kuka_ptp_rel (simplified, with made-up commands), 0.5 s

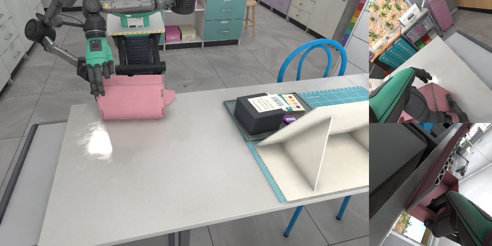R joints 17 47 -38 112 -70 -13 22, 572 -145 820, 99 -14 -3, 14 99 1, 3, tips 15 35 124, 26 53 125, 7 54 125, -11 42 56, -22 41 51. L joints 95 -3 -86 71 48 -83 78, 579 -139 884, -2 -1 -100, -100 -5 2, 82, tips 16 0 124, 24 -96 125, 6 -97 126, -10 -42 58, -22 -41 53. Torso joints 190. Base. Camera 1272 -10 1284, -74 16 -65, 20 98 2

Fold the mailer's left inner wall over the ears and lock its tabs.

R: GRIP(9.2)
R: SET_thumb({thumb_x -3.6, thumb_y -35.0, thumb_z 15.6})
R: SET_index({index_x 4.5, index_y 21.4, index_z 8.3})
R: SET_middle({middle_x 1.8, middle_y 20.4, middle_z 10.4})
R: SET_little({little_x 0.2, little_y 0.0, little_z 1.4})
L: GRIP(82.7)
L: SET_thumb({thumb_x -0.9, thumb_y -3.6, thumb_z 0.0})
L: SET_index({index_x 0.1, index_y 4.3, index_z 0.0})
L: SET_middle({middle_x 0.0, middle_y 6.6, middle_z -0.2})
L: SET_ring({ring_x 0.1, ring_y 0.8, ring_z 5.1})
L: SET_little({little_x 0.3, little_y 1.1, little_z 4.3})
